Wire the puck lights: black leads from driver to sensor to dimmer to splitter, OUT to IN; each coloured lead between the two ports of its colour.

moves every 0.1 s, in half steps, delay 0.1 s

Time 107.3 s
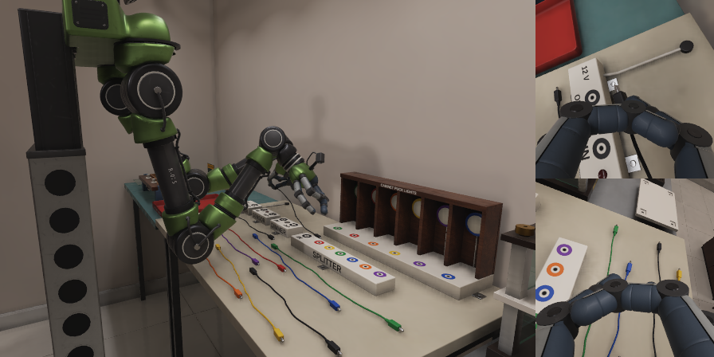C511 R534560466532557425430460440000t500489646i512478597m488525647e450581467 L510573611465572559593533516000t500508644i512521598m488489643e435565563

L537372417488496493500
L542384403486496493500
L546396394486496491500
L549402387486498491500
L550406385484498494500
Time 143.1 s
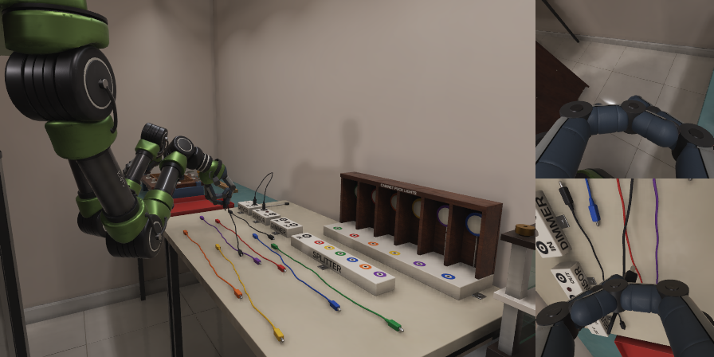C511 R467575544527592530411536471000t500492644i512478597m488512643e426569445 L368560594423557527555539573000t500511645i512521598m488475646e374581510

R620508605534498512500
R622514604530498513500
R621522598528498512500
R611532584521498509500
R595538568
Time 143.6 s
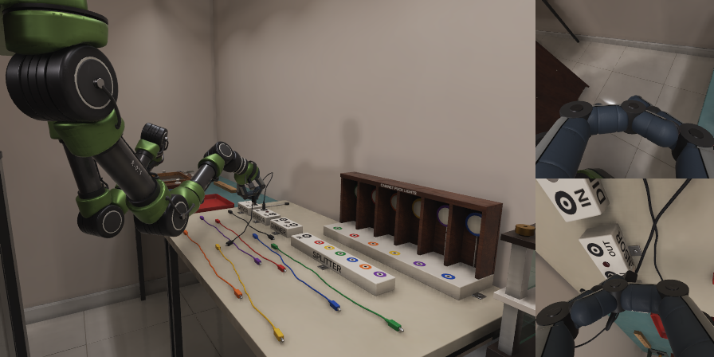C511 R491578568518585550408533478000t500492644i512478597m488512643e439559456 L368560594423557527555539573000t500511645i512521598m488475646e373581510

R573542548
R553538530504500499500
R532526513
R515512503502500500500
hold
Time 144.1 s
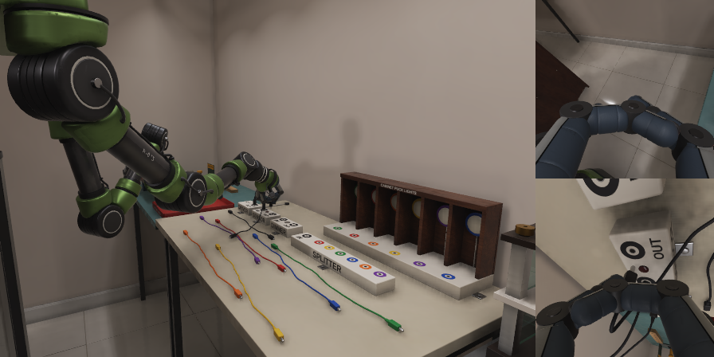C511 R505586579516582555407532479000t500492644i512478597m488512643e447548465 L368560594423557527555539573000t500511645i512521598m488475646e373581510

hold
R501498496
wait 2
R499504496
R501510496502500500500
R501516496504498499500
